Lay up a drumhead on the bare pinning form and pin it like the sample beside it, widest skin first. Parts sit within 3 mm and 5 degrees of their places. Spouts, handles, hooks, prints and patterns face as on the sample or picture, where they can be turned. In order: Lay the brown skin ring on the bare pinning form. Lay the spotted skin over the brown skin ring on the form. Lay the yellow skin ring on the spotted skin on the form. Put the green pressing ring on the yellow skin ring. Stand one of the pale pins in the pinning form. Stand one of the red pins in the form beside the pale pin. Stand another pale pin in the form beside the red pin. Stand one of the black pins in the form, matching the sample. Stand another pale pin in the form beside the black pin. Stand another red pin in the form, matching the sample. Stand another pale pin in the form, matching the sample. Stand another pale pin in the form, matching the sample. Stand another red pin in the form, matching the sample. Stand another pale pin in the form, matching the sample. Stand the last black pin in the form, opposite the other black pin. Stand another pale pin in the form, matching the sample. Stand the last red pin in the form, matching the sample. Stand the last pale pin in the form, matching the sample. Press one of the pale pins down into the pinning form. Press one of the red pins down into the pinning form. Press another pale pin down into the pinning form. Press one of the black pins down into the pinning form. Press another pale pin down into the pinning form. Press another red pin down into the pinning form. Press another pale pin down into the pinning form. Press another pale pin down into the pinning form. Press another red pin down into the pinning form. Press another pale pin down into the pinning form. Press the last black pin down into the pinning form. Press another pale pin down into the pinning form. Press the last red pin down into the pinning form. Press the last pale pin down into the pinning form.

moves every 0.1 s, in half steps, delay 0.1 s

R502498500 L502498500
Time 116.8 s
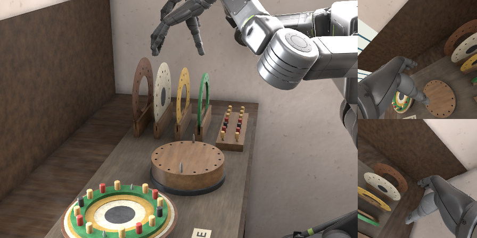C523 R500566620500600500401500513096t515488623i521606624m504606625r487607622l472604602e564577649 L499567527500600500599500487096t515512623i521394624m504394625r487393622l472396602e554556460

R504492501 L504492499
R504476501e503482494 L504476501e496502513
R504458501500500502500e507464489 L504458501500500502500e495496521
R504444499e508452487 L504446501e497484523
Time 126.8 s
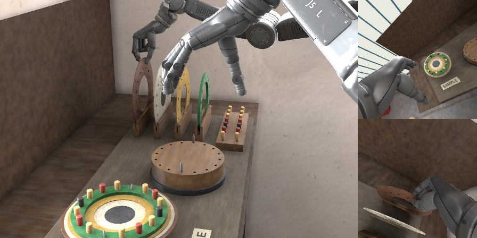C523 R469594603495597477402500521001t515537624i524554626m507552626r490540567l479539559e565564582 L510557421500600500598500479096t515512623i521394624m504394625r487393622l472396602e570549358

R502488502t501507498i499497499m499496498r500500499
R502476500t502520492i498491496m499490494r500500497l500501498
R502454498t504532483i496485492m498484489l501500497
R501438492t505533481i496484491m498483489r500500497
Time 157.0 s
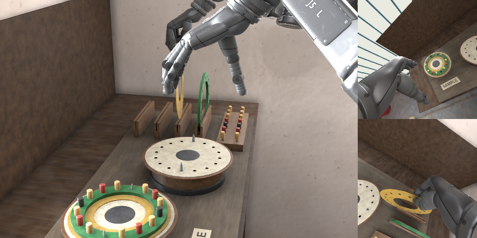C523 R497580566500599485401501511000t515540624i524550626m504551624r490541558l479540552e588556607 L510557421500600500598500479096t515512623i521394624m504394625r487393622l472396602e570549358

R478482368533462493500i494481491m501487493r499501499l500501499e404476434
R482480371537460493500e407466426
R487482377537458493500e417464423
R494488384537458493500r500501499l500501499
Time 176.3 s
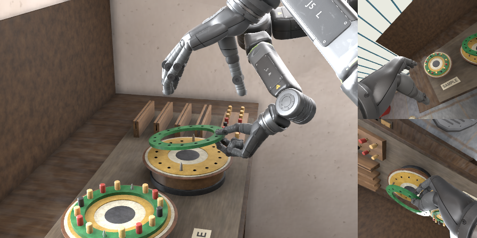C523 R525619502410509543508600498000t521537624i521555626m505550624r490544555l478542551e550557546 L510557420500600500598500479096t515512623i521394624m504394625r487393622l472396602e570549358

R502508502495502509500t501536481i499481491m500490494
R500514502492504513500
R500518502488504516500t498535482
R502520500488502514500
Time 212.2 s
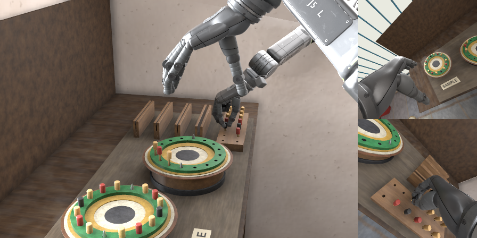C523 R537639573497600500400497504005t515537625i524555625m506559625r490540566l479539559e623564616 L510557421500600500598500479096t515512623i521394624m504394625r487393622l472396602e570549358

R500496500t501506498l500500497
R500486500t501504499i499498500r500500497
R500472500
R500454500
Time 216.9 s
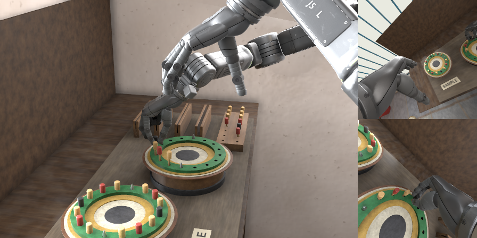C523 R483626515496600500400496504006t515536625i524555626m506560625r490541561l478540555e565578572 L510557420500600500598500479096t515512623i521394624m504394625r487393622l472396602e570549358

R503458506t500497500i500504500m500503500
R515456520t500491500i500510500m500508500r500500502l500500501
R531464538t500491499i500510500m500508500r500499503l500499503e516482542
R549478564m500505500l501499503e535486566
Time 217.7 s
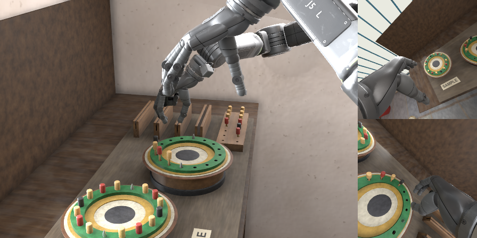C523 R498618535497600500400497504027t515526624i524568625m506568625r490540565l479539559e582574595 L510557421500600500598500479096t515512623i521394624m504394625r487393622l472396602e570549358

R586518609e607474584
R586518609
R586518611
R584518610
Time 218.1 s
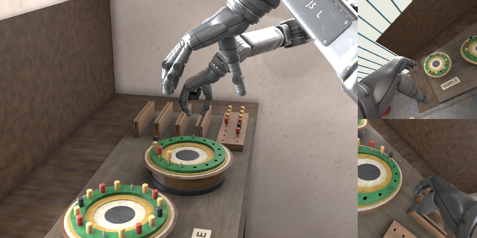C523 R516622558497600500400497504027t515526624i523568625m506568625r490540566l479539559e605568611 L510557420500600500598500479096t515512623i521394624m504394625r487393622l472396602e570549358

R583518608
R581520604
R576524599
R559530579
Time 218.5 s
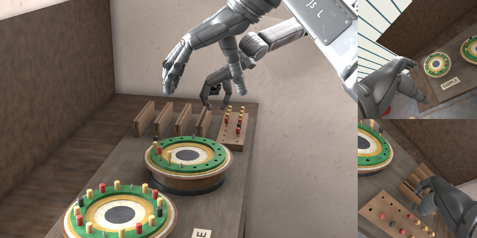C523 R533626581497600500400497504027t515526624i523568625m506568625r490540566l479539559e627556618 L510557421500600500598500479096t515512623i521394624m504394625r487393622l472396602e570549358

R542536557
R527534535
R515524518
R505512509
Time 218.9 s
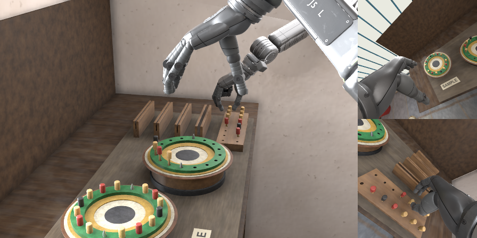C523 R541633591497600500400497504027t515526624i523568625m506568625r490540566l479539559e633553619 L511557421500600500598500479096t515512623i521394624m504394625r487393622l472396602e570549358

hold
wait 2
R500498498
hold
R497498496
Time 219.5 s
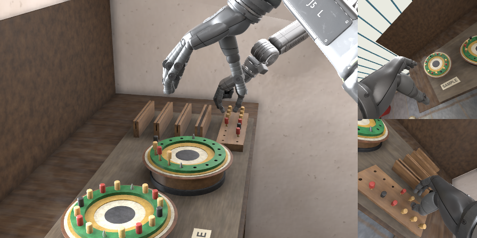C523 R541634592497600500400497504027t515526624i523568625m506568625r490540566l479539559e633553619 L510557421500600500598500479096t515512623i521394624m504394625r487393622l472396602e570549358

hold
hold
hold
R500514500t500503500i500495500m500496500
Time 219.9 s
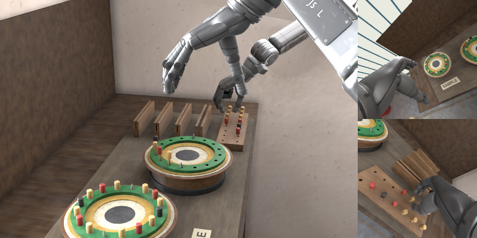C523 R541634592497600500400497504027t515526624i523568625m506568625r490540566l479539559e632553619 L510557421500600500598500479096t515512623i521394624m504394625r487393622l472396602e570549358

R500526500t500504500
R500526500i500495500m500496500
R500516500t500503500i500495500m500495500
R500508498t500503500i500495500
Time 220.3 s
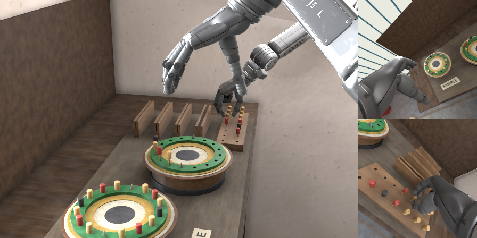C523 R541638592497600500400497504018t515530624i523562626m506563625r490540566l479539559e631555619 L510557421500600500598500479096t515512623i521394624m504394625r487393622l472396602e570549358

Ri500495500m500495500
Rt500503500i500494500m500495500
Rt500503500i500494500m500495500
Rt500503500i500494500m500495500
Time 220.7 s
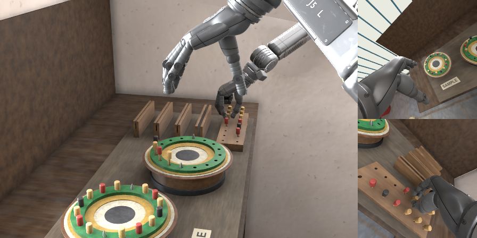C523 R541639592497600500400497504008t515533624i524555626m506557625r490540566l479539559e631556619 L510557421500600500598500479096t515512623i521394624m504394625r487393622l472396602e570549358

Rt500504500i500495499m500495500
Rt500501499i500498499m500499499
R500496500t500504499i500498499m500499499r500500498l500500499
R500488500r500500497l500500498
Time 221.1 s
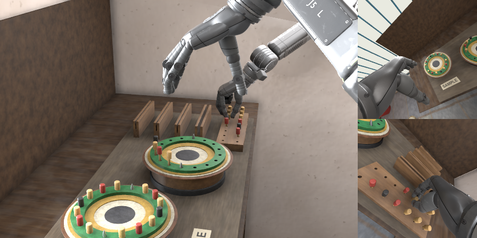C523 R541639592497600500400497504006t515533624i524553625m506556625r490540565l479539559e631556619 L510557421500600500598500479096t515512623i521394624m504394625r487393622l472396602e570549358

R500474500t501506499m500498499l500500497
R500456500i499498499r500500497
R497440496
R485434482t500504499i499497499m500497499r500501498l500501498
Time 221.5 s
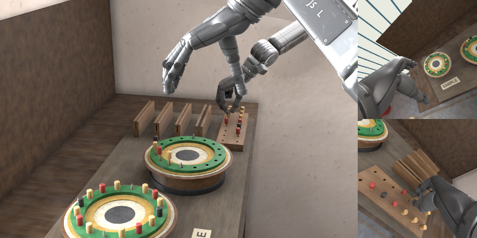C523 R541631592497600500400497504005t515534624i524553625m506556625r490540562l479539556e633552619 L510557421500600500598500479096t515512623i521394624m504394625r487393622l472396602e570549358

R470438462
R451444438
R434450420e428534494
R427456411e407542485
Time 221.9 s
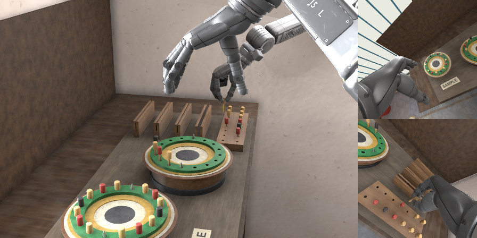C523 R532619580497600500400497504005t515534624i524553625m506556625r490541561l478540555e624556618 L511557421500600500598500479096t515512623i521394624m504394625r487393622l472396602e570549358

R425462407
R424476405
R422486406
R424494403
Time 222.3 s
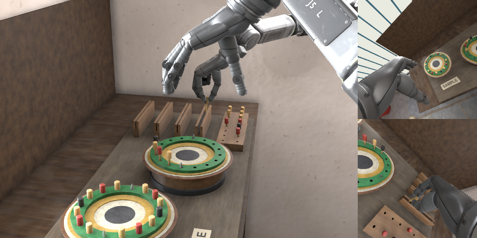C523 R516613560497600500400497504005t515534624i524553625m506556625r490541561l478540555e602566611 L510557421500600500598500479096t515512623i521394624m504394625r487393622l472396602e570549358

R424496403
R422498402e397524427
R424498401e403514423
R429498409
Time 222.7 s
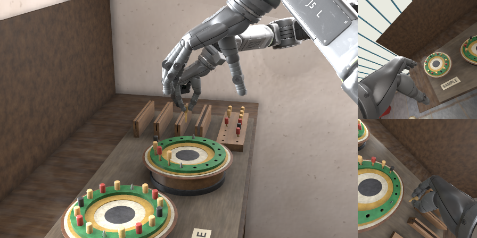C523 R499613540498600500400498504005t515534624i524553625m506556625r490541561l478540555e581571596 L510557420500600500598500479096t515512623i521394624m504394625r487393622l472396602e570549358

R434502416
R449512434
R465520454
R480520474
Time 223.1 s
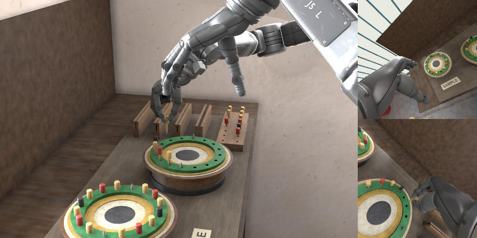C523 R488616525498600501400498504005t515534624i524553625m506556625r490541561l478540555e569574582 L510557420500600500598500479096t515512623i521394624m504394625r487393622l472396602e570549358

R488514486
hold
R502502500
R502498502
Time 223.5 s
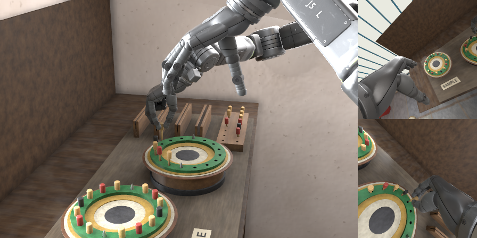C523 R486618523497600500400497504005t515534624i524553625m506556625r490541561l478540555e568575579 L510557420500600500598500479096t515512623i521394624m504394625r487393622l472396602e570549358

R502498502
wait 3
R505498503
R505498505
hold
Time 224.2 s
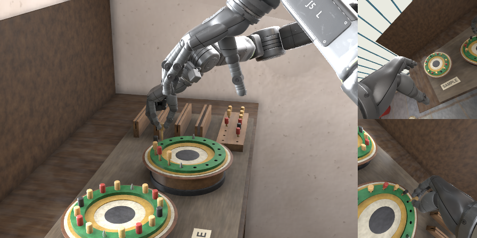C523 R487618523497600500400497504005t515534624i524553625m506556625r490541561l478540555e568575580 L510557420500600500598500479096t515512623i521394624m504394625r487393622l472396602e570549358

R502496502
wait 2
R500502502
R500504500
R500510500
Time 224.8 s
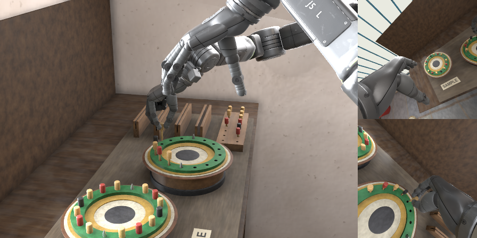C523 R486619523497600500400497504005t515534624i524553625m506556625r490541561l478540555e568575579 L510557420500600500598500479096t515512623i521394624m504394625r487393622l472396602e570549358

R502512500
R502516502
R502518502
R502518502
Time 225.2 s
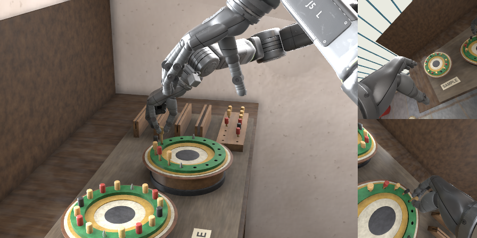C523 R486622523497600500400497504005t515534624i524553625m506556625r490541561l478540555e569577579 L510557420500600500598500479096t515512623i521394624m504394625r487393622l472396602e570549358

R502516500
Rt501505499i499498500
R502502502
hold
